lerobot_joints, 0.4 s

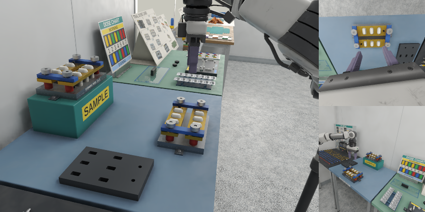R joints -61 112 66 116 59 101 110, 613 -23 222, -1 0 -100, -13 99 0, 60. Torso joints 596. Base. Camera 596 683 429, 13 -89 -44, -99 -16 4
{"j1.pos": -61.4, "j2.pos": 111.6, "j3.pos": 65.6, "j4.pos": 116.3, "j5.pos": 58.9, "j6.pos": 100.8, "j7.pos": 110.2, "grip.pos": 54, "t1.pos": 595.7, "forward.pos": 0.0, "left.pos": 0.0, "turn_left.pos": 0.0}

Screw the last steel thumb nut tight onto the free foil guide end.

{"done": true}
